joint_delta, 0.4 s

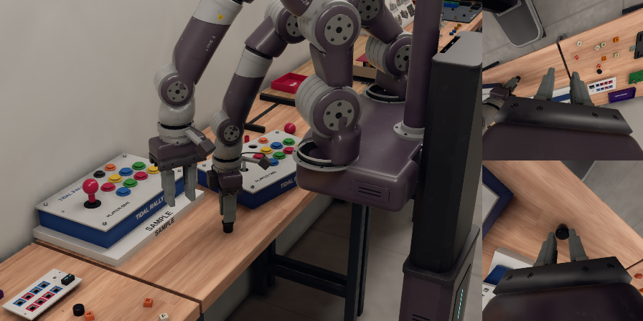R joints -49 40 45 70 0 24 4, 331 120 50, 1 0 -100, -71 70 0, 26. L joints 44 2 28 117 0 32 -75, 270 394 249, 0 0 -100, 50 86 0, 32. Torso joints 841. Base. Camera -410 1328 893, 45 -77 -44, -87 -50 -1

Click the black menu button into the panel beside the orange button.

R500520499487501497502500 B500500500
